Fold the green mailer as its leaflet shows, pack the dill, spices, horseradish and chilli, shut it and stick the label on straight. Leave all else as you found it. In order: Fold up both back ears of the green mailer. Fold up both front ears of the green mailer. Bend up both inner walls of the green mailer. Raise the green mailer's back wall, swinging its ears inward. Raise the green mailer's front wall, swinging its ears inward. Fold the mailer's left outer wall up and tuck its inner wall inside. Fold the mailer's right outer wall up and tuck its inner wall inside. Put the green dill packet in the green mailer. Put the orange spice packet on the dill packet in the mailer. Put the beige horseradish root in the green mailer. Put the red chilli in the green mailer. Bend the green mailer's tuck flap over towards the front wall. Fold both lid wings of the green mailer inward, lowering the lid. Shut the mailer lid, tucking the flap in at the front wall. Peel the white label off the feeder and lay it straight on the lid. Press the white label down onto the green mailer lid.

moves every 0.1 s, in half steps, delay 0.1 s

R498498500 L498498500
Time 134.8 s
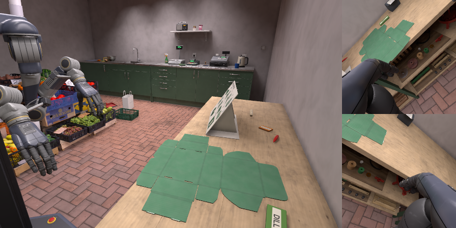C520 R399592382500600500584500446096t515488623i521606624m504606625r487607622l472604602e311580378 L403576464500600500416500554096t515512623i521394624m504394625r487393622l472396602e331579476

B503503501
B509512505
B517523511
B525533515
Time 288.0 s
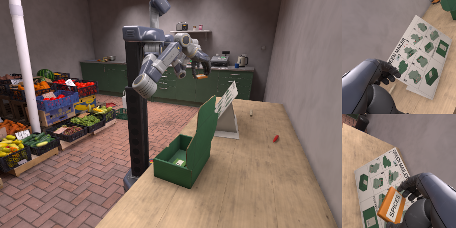C520 R542540524515599509584483552062t514512624i521592626m504587625r488585622l472587610e467547473 L564541624509598484449519584075t515498625i521409626m504409625r488408622l473407608e525559691

B498499434
B498499438
B498499443
B498499449
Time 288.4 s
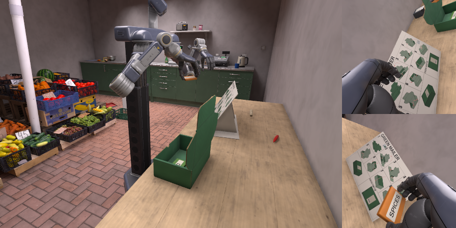C520 R523540508516598506593483531062t514512624i521592626m504587625r488585622l472587610e435547476 L567541600505598482469519593075t515498625i521409626m504409625r488408622l473407608e546559673

B498499456
B499499462
B499499469
B499499476
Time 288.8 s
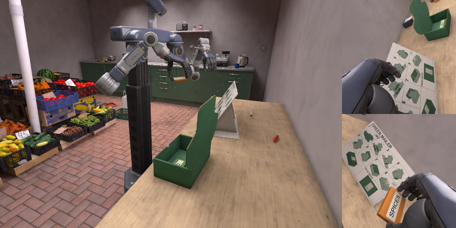C520 R510540501517598503597483519062t514512624i521592626m504587625r488585622l472587610e420547480 L566541587503598482482519597075t515498625i521409626m504409625r488408622l473407608e554559663

B500500483
B500500490
hold
hold
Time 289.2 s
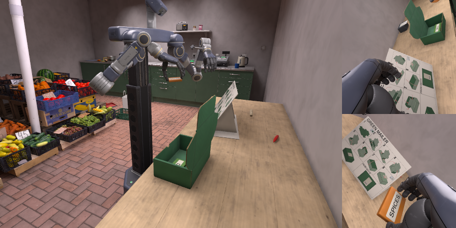C520 R506540499517598503597483514062t514512624i521592626m504587625r488585622l472587610e416547482 L566541582502598482486519597075t515498625i521409626m504409625r488408622l473407608e556559660

hold
hold
R496522463500510502500
R495546424497518506500
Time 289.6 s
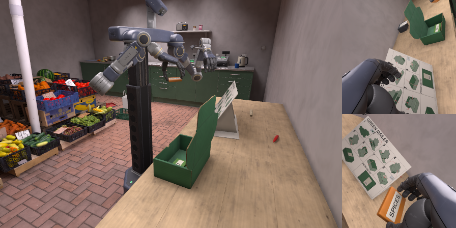C520 R506541499517599502598483514062t514512624i521592626m504587625r488585622l472587610e416548483 L566541582502598481486519597075t515498625i521409626m504409625r488408622l473407608e556560660

R493554411497520506500
R493554411497522506500e488520524
R493554411497522508500e491514517
R493552411495522507500e498512512
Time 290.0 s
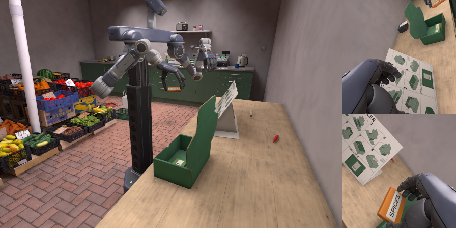C520 R505553478512599499599488498062t514512624i521592626m504587625r488585622l472587610e413553489 L566541582502598481486519597075t515498625i521409626m504409625r488408622l473407608e556560660

R495552412495522505500e501512508
R495552412495522505500e503508505
R495552412497522506500
R495554412497522506500
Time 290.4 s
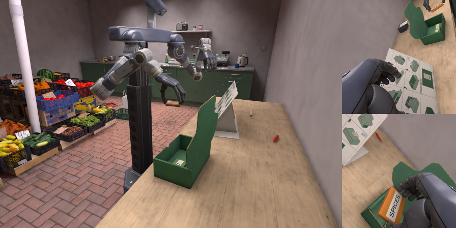C520 R504564461507600495598492484062t514512624i521592626m504587625r488585622l472587610e413555490 L566541582502598481486519597075t515498625i521409626m504409625r488408622l473407608e556560660

R495554412495522507500
R495552412495522507500
R495550412495522505500e519496485
R495550412495522505500e520492481
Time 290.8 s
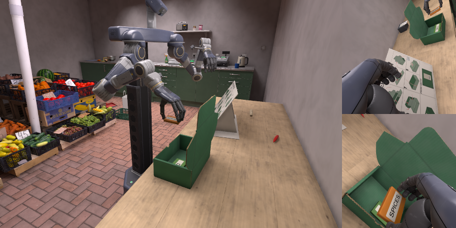C520 R503576441500600492595497468062t514512624i521592626m504587625r488585622l472587610e417556488 L565541582502598481486519597075t515498625i521409626m504409625r488408622l473407608e556560660

R496552410495520505500
R496548418495520505500
R499526451
R501504484498504500500
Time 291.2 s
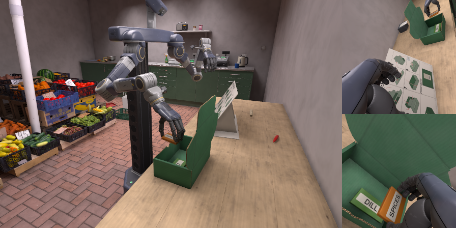C520 R502589420494599490588501452062t514512624i521592626m504587625r488585622l472587610e423554484 L565541582502598481486519597075t515498625i521409626m504409625r488408622l473407608e556560660

hold
hold
hold
hold
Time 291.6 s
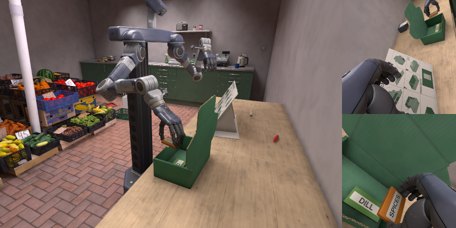C520 R502589419494599490587500452062t514512624i521592626m504587625r488585622l472587610e424554484 L565541582502598481486519597075t515498625i521409626m504409625r488408622l473407608e556560660

R502498502
hold
hold
hold
R524516500498498500500
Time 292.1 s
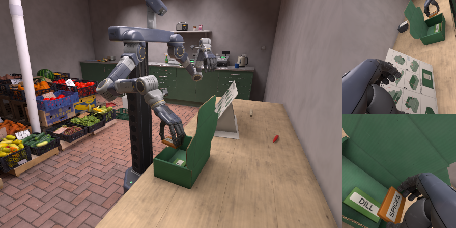C520 R502589419494599490587500452062t514512624i521592626m504587625r488585622l472587610e424554484 L565541582502598481486519597075t515498625i521409626m504409625r488408622l473407608e556560660

R545536498498496500500
R535558500
R514570500e515518509
R502574500
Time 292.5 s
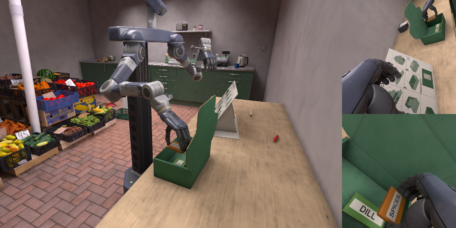C520 R509599418494599489588500453062t514512624i521592626m504587625r488585622l472587610e429557484 L566542582502598481486519597075t515498625i521409626m504409625r488408622l473407608e556560660

R498570502
R500558502
R500544500
R500532502
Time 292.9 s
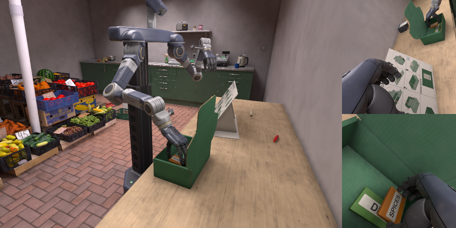C520 R510612418494599489588500453062t514512624i521592626m504587625r488585622l472587610e431561486 L565541582502598481486519597075t515498625i521409626m504409625r488408622l473407608e556560660

R500524502t499507500m500493499
R498514502t500502500m500498500
R498504502t500499500i500501500m500501500r500501500l500501500
Rt500498500i500503500m500503500r500503500
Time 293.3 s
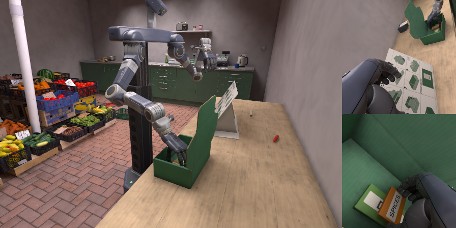C520 R510618418494599489588500453063t514512624i521593626m503587625r488585622l472587610e432562487 L566541582502598481486519597075t515498625i521409626m504409625r488408622l473407608e556560660

Rt500497500i500504500m500504500r500504500l500503499
Rt500496500i500504500m500505500r500505500l500504499
Rt501490500i500504500m500505500r500506500l500507498
Rr500505500
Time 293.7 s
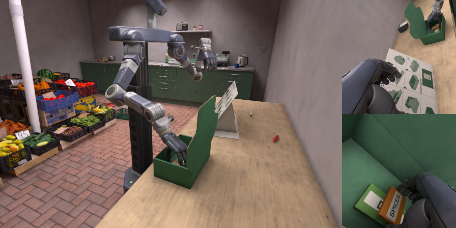C520 R510618418494599489588500453072t514508624i521598626m503592625r488590622l472591608e432562487 L566541582502598481486519597075t515498625i521409626m504409625r488408622l473407608e556560660

Ri500499499
hold
Ri500496499
Ri500497500
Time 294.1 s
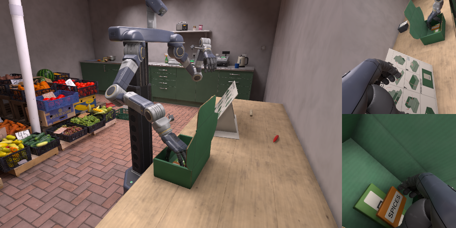C520 R510618418494599489588500453080t515500624i521597626m503594625r488594622l473593608e432562487 L565541582502598481486519597075t515498625i521409626m504409625r488408622l473407608e556560660

hold
hold
R500474502 L530512524500494500500t500497500i500504500m500505500r500505500l500505501
R498448502e490482488 L563524544502488500500e463512526
R497428504e485476483 L574528552502488502500t500497500i500504500m500505500r500505500e463502538
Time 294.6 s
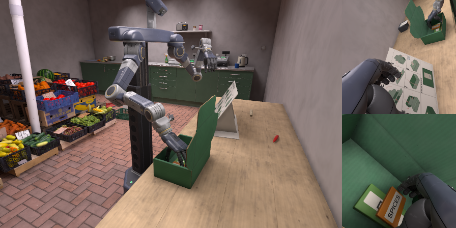C520 R510616418494599489588500453079t515500624i521594626m503594625r488594622l473593608e432562487 L568542584503598482484519597073t515498625i521410626m504410625r488409622l473409608e554561660

R497414504e487474481 L576528554502488502500t500497500i500503500e471504527
R497408504e490470478 L574530554502486500500t500497500e478508512
R497408508502498500500t500502500i500498500m501498500r500498500l499500500e487468479 L574530550502486500500t500497500l499497499e484506507
R496424536502492498500t500505501i500499500m501499500e481484495 L574528550502486500500t500497500i500502500m500501500
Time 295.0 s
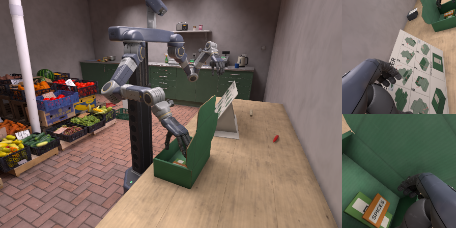C520 R509598418494599488588499453079t515500624i521594626m503594625r488594622l473593608e429556483 L585549596503599483474517595065t515494625i521414626m504415625r488414622l474415610e547562666

R496440568503486494500t500501500i500499500m500498500l500501500e471502513 L574526552504486501500t500499500i500501500m501500500
R495448584503482494500i500499500e468508521 L572526551504486501500t500496500i500503500m500501500
R495448586503480494500m500499500e473506517 L572528551502486500500t500500499i500499500m500499500
R495450584503480494500e477504516 L574530552502486500500
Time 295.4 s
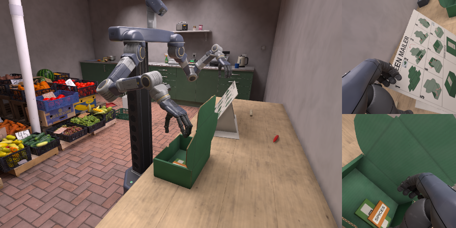C520 R509584431498599489592497461075t515502624i521593626m504592625r488593622l473593608e423555485 L602556607503599485464515592061t515491625i521416626m504415625r488414622l473416611e546561668

R495450584505480495500e479502513 L574528550502486500500t500502500
R495450584505480495500e482500511 L573526547502486498500
R496448582503482494500e484498507 L573526547502488498500
R497448583503482494500e487496504 L572528549502488500500
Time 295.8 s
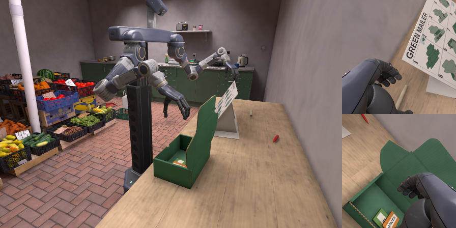C520 R508571451504600492597494477076t515501624i521592626m504592625r488593622l473594607e417556489 L620563619503599487454513588063t515492624i521415626m504414625r488414622l473416611e549558669

R497450585505480495500 L572528551502486500500
R495450584505480495500 L572528549504486501500
R496448582503482494500 L573528545504486501500
R496448581503482492500 L567528532502484500500
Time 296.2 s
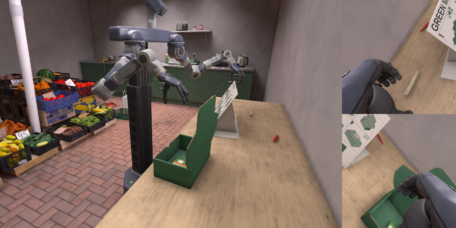C520 R507560470509599495599490491076t515501624i521592626m504592625r488593622l473594607e415555489 L637570631503599489445510583063t515492624i521415626m504414625r488414622l473416611e556553668

R496450581505480493500e498484487 L558530516502482500500t500496500i500504500m500504500r500504500l499498499
R494450582505480495500 L550532495504480501500t500495500i500505500m500505500r500505500l499498499
R494448582503482494500 L541532473504478501500m500505500r500505500l499498499
R496448581503482494500 L530536446504474501500t500499500i500501500m500501500r500503500l499500498e510508477
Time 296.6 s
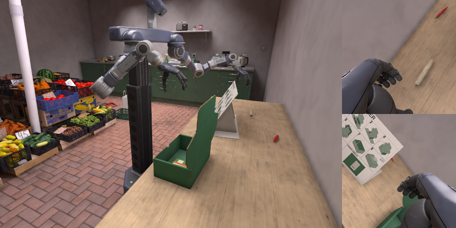C520 R507549488515599499599486505076t515501624i521592626m504592625r488593622l473594607e415551486 L650577633503600492434508574055t515488625i521419626m504418625r488418622l473417611e561551664

R495454576505482495500 L523538429506472501500t500494500i500503500m500501500l499501498
R496472546 L518538420506472501500t500498500i500502500m500502500l499496498
R498492514 L515540413504472501500t500495500i500503500l500500499
L518542410504470501500t500501500i500501500
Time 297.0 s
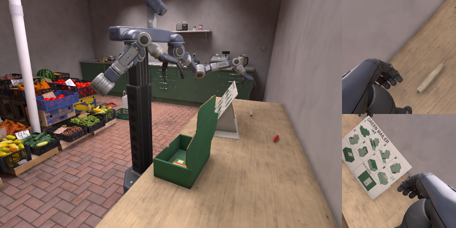C520 R506541501517598502597483514076t515501624i521592626m504592625r488593622l473594607e417548482 L655585620502600496421504561050t515485625i521421626m504420625r488420622l472417609e563553659

R496500499 L518546408504468503500t500501500i500499500l500503500
R496500499500498500500 L514550421504472503500i500499500
L511556439504480501500
L506564467502488500500
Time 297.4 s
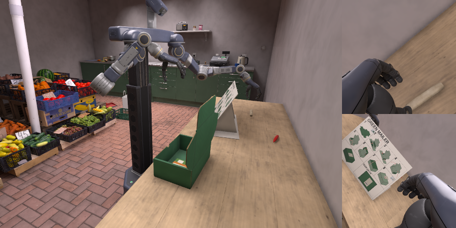C520 R506541501517598502597483515076t515501624i521592626m504592625r488593622l473594607e417548482 L660597599500600499409500541049t515485625i521421626m504421625r488420622l472419609e568556645

L500566488500494500500
L498542500
hold
R498498502 L498498502
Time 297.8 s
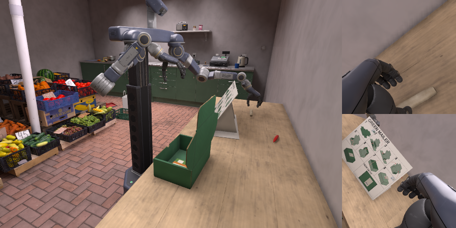C520 R506541501517599502597483515076t515501624i521592626m504592625r488593622l473594607e417548482 L661608596500600500407500537049t515485625i521421626m504421625r488420622l472419609e567558642

hold
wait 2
L500498500
hold
R496500499
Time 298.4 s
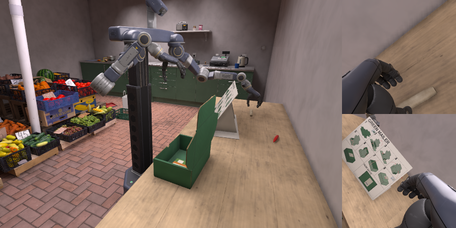C520 R506541501517598502597483515076t515501624i521592626m504592625r488593622l473594607e417548482 L661608596500600500407500537049t515485625i521421626m504421625r488420622l472419609e567558642

L498498500
hold
hold
L497522506e500500502
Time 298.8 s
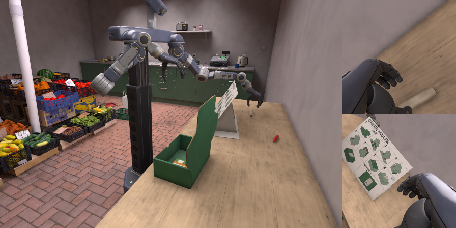C520 R506541501517598502597483515076t515501624i521592626m504592625r488593622l473594607e417548482 L661608596500600500407500537049t515485625i521421626m504421625r488420622l472419609e567558642

L494544511500502500500
L494550511
L495544507500502500500
L495538503
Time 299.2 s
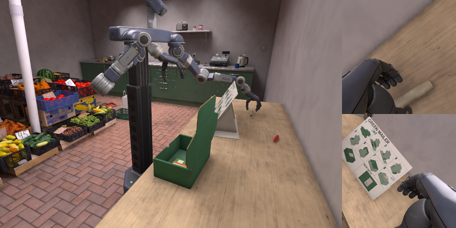C520 R506541501517598502597483515076t515501624i521592626m504592625r488593622l473594607e417548482 L660618598500600500408500538049t515485625i521421626m504421625r488420622l472419609e566560641

L498530500
L498516500
hold
hold
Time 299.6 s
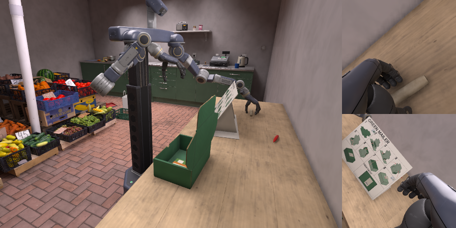C520 R506541501517598502597483515076t515501624i521592626m504592625r488593622l473594607e417548482 L660623598500600500408500538049t515485625i521421626m504421625r488420622l472419609e566560639

Lt500496500i500504500m500504500r500504500l500505500
Lt500495500i500505500m500505500r500505500l500506500
Lt500495500i500505500m500505500r500505500l500506500
Lt500496500i500506500m500505500r500505500l500505500
Lt500496500i500506500m500505500r500505500l500506500
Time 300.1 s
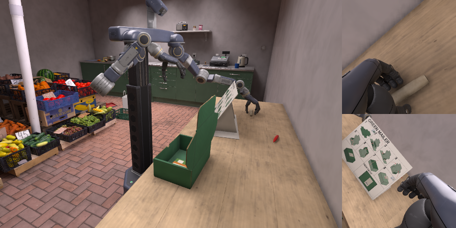C520 R506541501517598502597483515076t515501624i521592626m504592625r488593622l473594607e417548482 L660623598500600500408500538039t515480625i521426626m504426625r488425622l472425609e566560640

Lt500496500i500506500m500505500r500505500l500505500
Lt500495500i500506500m500505500r500505500l500505500
Lt500495500i500506500m500505500r500505500l500505500
Lt500495500i500506500m500505500r500505500l500505500
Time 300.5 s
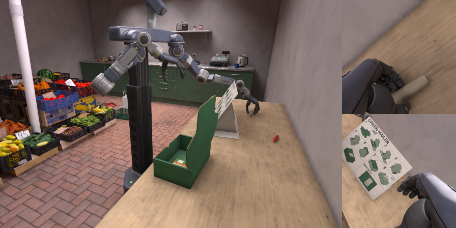C520 R506541501517598502597483515076t515501624i521592626m504592625r488593622l473594607e417548482 L660623598500600500408500538027t515475625i521434626m504433625r488432622l472432609e566560640

Lt500495500i500506500m500505500r500505500l500505500
Lt500495500i500506500m500505500r500505500l500505500
Lt500500499i500501500m500505500r500505500l500505500
Lt500496499i500503499m500501500r500508500l501506500
